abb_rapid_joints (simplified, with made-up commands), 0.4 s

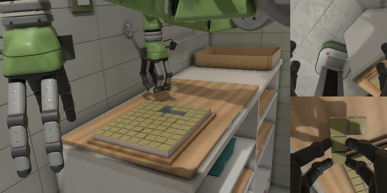R joints 28 2 40 59 135 126 -28, 481 -410 75, 0 0 -100, -72 70 0, 19, tips 18 -17 146, 18 18 146, -18 18 146, -18 -17 146. L joints -8 5 54 51 124 142 -120, 555 132 168, 0 0 -100, 30 -95 0, 126, tips 18 74 147, 18 -74 147, -18 -74 147, -18 74 147. Torso joints 807. Base. Camera 356 451 330, 18 -93 -31, -98 -16 -8
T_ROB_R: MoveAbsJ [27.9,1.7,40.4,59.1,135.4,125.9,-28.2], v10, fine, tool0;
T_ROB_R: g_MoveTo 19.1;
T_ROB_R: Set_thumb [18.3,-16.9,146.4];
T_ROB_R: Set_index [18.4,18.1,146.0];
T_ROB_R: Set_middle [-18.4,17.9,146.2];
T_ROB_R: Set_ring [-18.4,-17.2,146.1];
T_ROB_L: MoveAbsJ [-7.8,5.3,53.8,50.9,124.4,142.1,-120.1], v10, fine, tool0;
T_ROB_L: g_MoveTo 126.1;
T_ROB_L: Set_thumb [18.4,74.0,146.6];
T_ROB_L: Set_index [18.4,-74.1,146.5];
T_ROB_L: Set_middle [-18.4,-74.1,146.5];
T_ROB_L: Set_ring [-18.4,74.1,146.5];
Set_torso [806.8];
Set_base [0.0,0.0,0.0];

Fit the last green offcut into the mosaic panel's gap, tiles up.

T_ROB_R: MoveAbsJ [23.8,-9.9,49.6,62.9,133.6,128.6,-60.2], v150, fine, tool0;
T_ROB_R: g_MoveTo 4.6;
T_ROB_R: Set_thumb [18.3,-2.2,140.7];
T_ROB_R: Set_index [18.4,-3.4,137.2];
T_ROB_R: Set_middle [-18.4,-3.0,137.6];
T_ROB_R: Set_ring [-18.4,3.6,137.7];
Set_base [0.1,0.0,0.0];
